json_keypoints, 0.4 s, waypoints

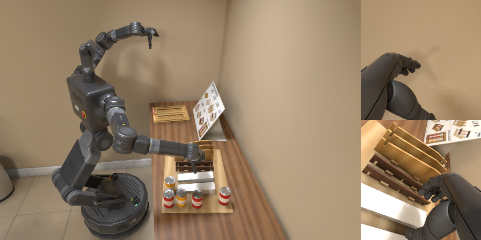R 227 -649 912, 12 -12 -99, 78 63 2, 65, tips 15 7 125, 21 87 126, 4 87 125, -12 88 122, -27 86 110. L 543 103 1355, 44 20 -88, -80 -35 -48, 96, tips 15 12 123, 21 -106 124, 4 -106 125, -13 -107 122, -28 -104 102. Base. Camera -477 -1281 1843, 56 61 -56, 74 -68 1
{"right": {"points": [212.0, -634.8, 1029.9, 193.4, -675.9, 910.8, 259.9, -622.4, 912.6], "thumb": [15.1, 6.7, 124.7], "index": [21.0, 87.0, 125.6], "middle": [4.1, 87.2, 125.4], "ring": [-12.4, 88.1, 121.7], "little": [-27.0, 86.0, 110.1]}, "left": {"points": [490.0, 78.7, 1460.4, 496.2, 82.1, 1327.3, 589.2, 123.0, 1383.3], "thumb": [15.1, 12.0, 123.1], "index": [21.1, -105.7, 124.2], "middle": [4.0, -106.2, 125.3], "ring": [-12.5, -106.9, 121.5], "little": [-28.2, -104.4, 102.2]}, "base": [0.0, 0.0, 0.000]}

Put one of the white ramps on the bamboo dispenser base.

{"right": {"points": [181.2, -693.7, 973.4, 170.8, -742.0, 855.9, 228.6, -678.8, 856.1], "thumb": [15.2, 6.4, 124.7], "index": [21.0, 86.8, 125.6], "middle": [4.1, 87.0, 125.3], "ring": [-12.4, 88.3, 121.7], "little": [-27.9, 89.5, 108.6]}, "left": {"points": [491.6, 82.4, 1471.0, 500.4, 86.7, 1338.1, 591.6, 128.9, 1396.1]}}
